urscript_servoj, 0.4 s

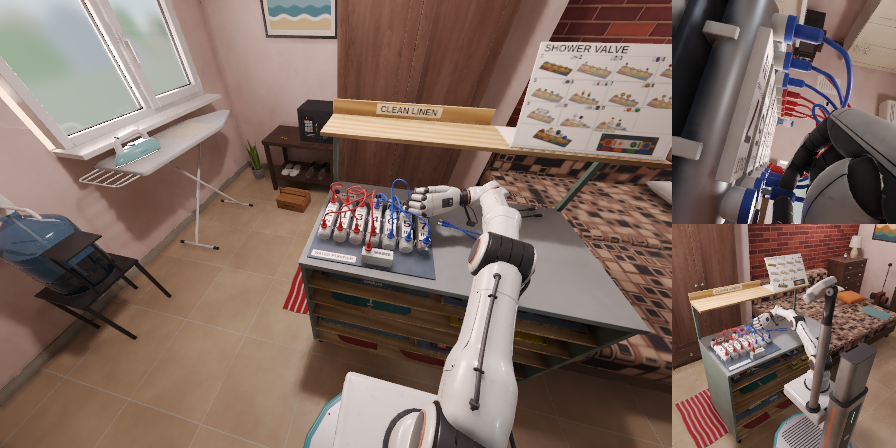R joints 16 67 41 24 129 133, 801 63 964, 53 74 -41, -77 62 14, 0, tips 24 52 154, 26 80 156, 9 64 89, -14 61 80, -31 60 72. Torso joints 470. Base. Head 14 43. Camera 23 175 1541, 71 17 -69, 23 -97 0
servoj([0.2807, 1.1662, 0.7156, 0.4260, 2.2469, 2.3229])
rq_move(255)
set_thumb([0.024, 0.052, 0.154])
set_index([0.026, 0.080, 0.156])
set_middle([0.009, 0.064, 0.089])
set_ring([-0.014, 0.061, 0.080])
set_little([-0.031, 0.060, 0.072])
set_torso([0.470])
set_base([0.000, 0.000, 0.0000])
set_head([0.2359, 0.7573])

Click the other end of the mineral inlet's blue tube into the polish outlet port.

servoj([0.2841, 1.1674, 0.7223, 0.4205, 2.2467, 2.3154])
set_thumb([0.027, 0.073, 0.143])
set_index([0.030, 0.060, 0.144])
set_middle([0.009, 0.063, 0.090])
set_ring([-0.014, 0.062, 0.079])
set_base([0.000, 0.000, -0.0001])
